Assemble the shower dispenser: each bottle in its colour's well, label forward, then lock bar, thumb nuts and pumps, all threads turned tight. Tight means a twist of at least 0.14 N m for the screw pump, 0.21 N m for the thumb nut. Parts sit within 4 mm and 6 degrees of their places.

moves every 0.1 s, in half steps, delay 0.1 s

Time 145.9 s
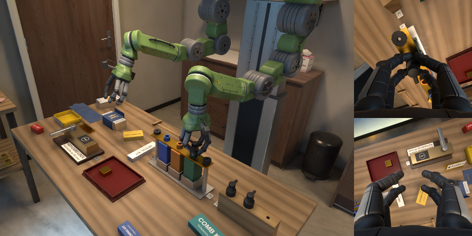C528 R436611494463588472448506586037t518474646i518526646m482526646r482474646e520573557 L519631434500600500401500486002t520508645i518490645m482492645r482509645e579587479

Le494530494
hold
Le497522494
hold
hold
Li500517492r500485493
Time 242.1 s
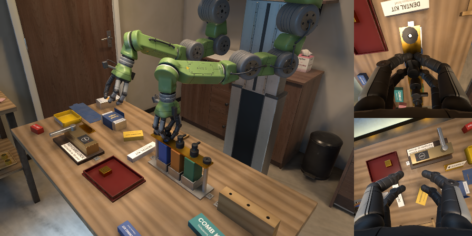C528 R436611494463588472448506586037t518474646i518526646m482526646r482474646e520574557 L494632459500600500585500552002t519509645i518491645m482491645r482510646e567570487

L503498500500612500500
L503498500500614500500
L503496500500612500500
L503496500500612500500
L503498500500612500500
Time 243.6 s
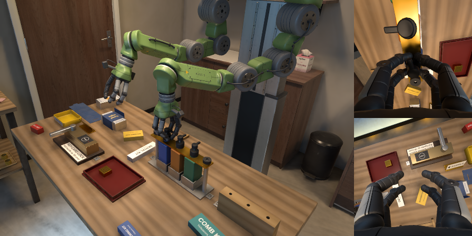C528 R436611494463588472448506586037t518474646i518526646m482526646r482474646e520574557 L494632459501600500409501460002t519509645i518491645m482491645r482510646e565582487

L504496501499594501500
L503496500499570501500
L503496500500540500500
L503496500500514500500
hold
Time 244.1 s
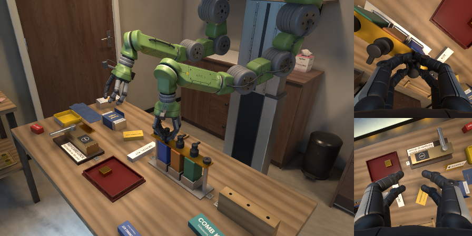C528 R436611494463588472448506586037t518474646i518526646m482526646r482474646e520574557 L494632459500600500402500522002t519509645i518491645m482491645r482510646e565584487

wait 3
L503494500
hold
hold
Lt499493497i500514493m500512494r500485493
L503494500500498500500t499501499i500504497m500503498r500495497
L501494501500492500500t499509501i500491501m500491501r500507500
L501494501499482501500t499512502i500487502m500488502r500511501
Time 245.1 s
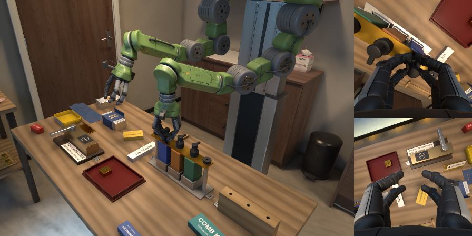C528 R436611494463588472448506586037t518474646i518526646m482526646r482474646e520574557 L494632459501600500402501521005t519511645i518490645m482490645r482511646e565584487

L503494500499462501500t500511502i500487501m500487501r500512501
L504500501500442500500t500506501m500492501
L504500501500420500500t500501500i500497500m500497500r500503500
L504500501500402500500
L503500500500394500500i500501500m500501500
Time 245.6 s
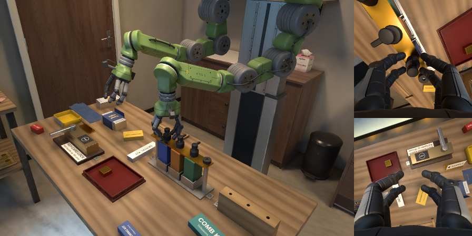C528 R436611494463588472448506586037t518474646i518526646m482526646r482474646e520574557 L494632459500600499405500469030t518523647i518477647m482477647r482523646e565582487

L503500500500394500500
L503498500500394500500
L504498501500392500500
L504498501501392501500
L503498500501394501500
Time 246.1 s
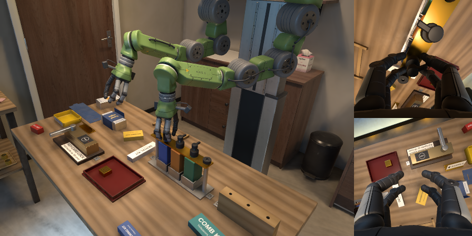C528 R436611494463588472448506586037t518474646i518526646m482526646r482474646e520574557 L494632459501600500475500403028t518522647i518478647m482478647r482523646e566577487

L503498500500394500500
L503500500500394500500
L501498501500394500500e499490499
L503498500500392500500
L504498501500394500500
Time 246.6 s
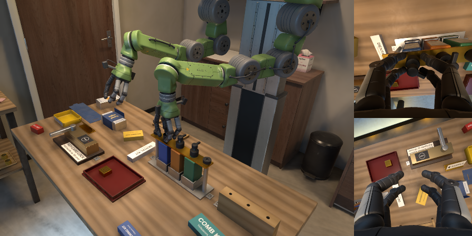C528 R436611494463588472448506586037t518474646i518526646m482526646r482474646e520574557 L494632459500600500568500427028t518522647i518478647m482478647r482523646e566574487

L503498500500394500500
L503498500500392500500
L503498500500396500500
L503500503500410500500
L501498501500430500500
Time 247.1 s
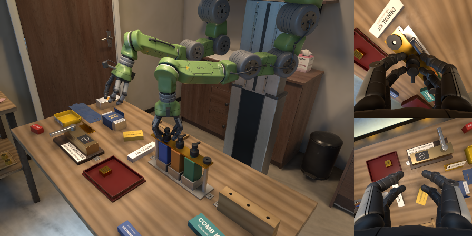C528 R436611494463588472448506586037t518474646i518526646m482526646r482474646e520574557 L494632459500600500599500515028t518522647i518478647m482478647r482523646e567569487

L503498500500460500500
Le501512499
hold
hold
Lt500497500i500503500m500503500r500498500
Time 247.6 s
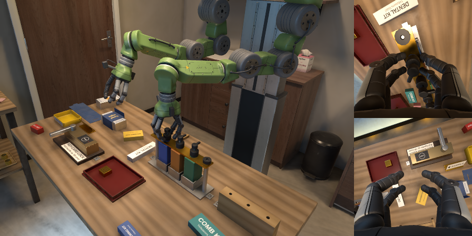C528 R436611494463588472448506586037t518474646i518526646m482526646r482474646e520574557 L494632459500600500592500540028t518522647i518478647m482478647r482523646e567568487

Lt500495500i500505500m500505500r500495500
Lt500495500m500505500
L501498501500502503500t500495500i500505500m500505500r500495500
Lt500495500i500505500m500505500r500495500
L503500500500504500500t500495500i500505500m500505500r500495500
L503498500500506500500t500495500i500505500m500505500r500495500
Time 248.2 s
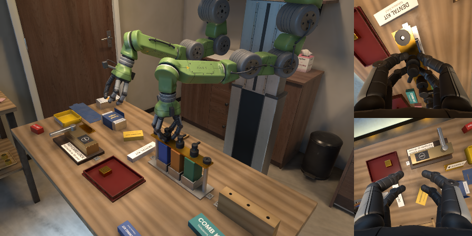C528 R436611494463588472448506586037t518474646i518526646m482526646r482474646e520574557 L494632459499600500592501539015t518515647i518484647m482485647r482516646e567568487

L503498500500510500500t500499500i500505500m500506500r500495500
L503500500500526500500i500505500m500500499r500495500
L503500500500546500500t500496498i500504498m500505498r500496498
L504500501500574500500t500490496i500511495m500512495r500489495
L503498500500596500500t500485494i500518491m500519491r500482491
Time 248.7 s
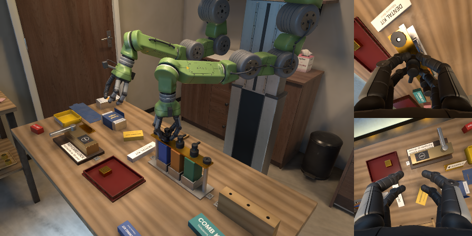C528 R436611494463588472448506586037t518474646i518526646m482526646r482474646e520574557 L494632459500600500598500519008t519512647i518488647m482488647r482512647e567569487

L503498500500606500500t500486494i500520490m500520490r500481491
L503498500500608500500m500518491
L503498500500608500500i500518491
L503496500500608500500r500483492
L503496500500608500500
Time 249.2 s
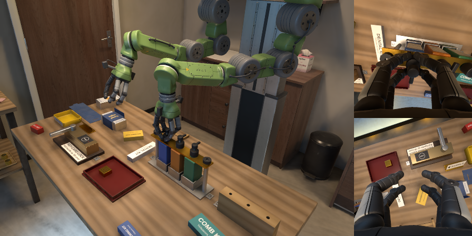C528 R436611494463588472448506586037t518474646i518526646m482526646r482474646e520574557 L494632459500600501572500430002t520508646i518490646m482491645r482510646e566573487

L503496500499606501500
L503496500500608503500
L503496500500608500500
L503496500500606500500
L503496500500606500500
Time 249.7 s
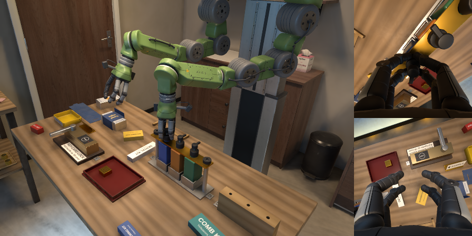C528 R436611494463588472448506586037t518474646i518526646m482526646r482474646e520574557 L494632459501600500469500405002t520508646i518490646m482491645r482510646e566578487

L503496500500608500500
L503496500500608500500
L503496500500608500500
L503496500500606500500
L503496500500590503500
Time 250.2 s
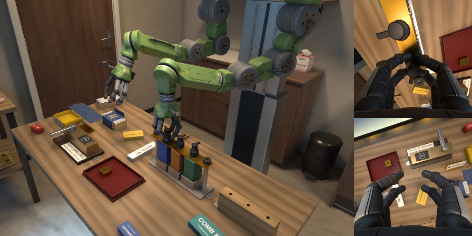C528 R436611494463588472448506586037t518474646i518526646m482526646r482474646e520574557 L494633459501600500403501475001t520507646i518490646m482491645r482510646e565581487

L503496500500570503500
L504496501500540500500t499491495i500515493m500514493r500486493
Lt499493496i500513494m500512494r500488494
L503496500500502500500t499493497i500512495m500511495r500489495
Lt499492496i500514494m500513494r500487494
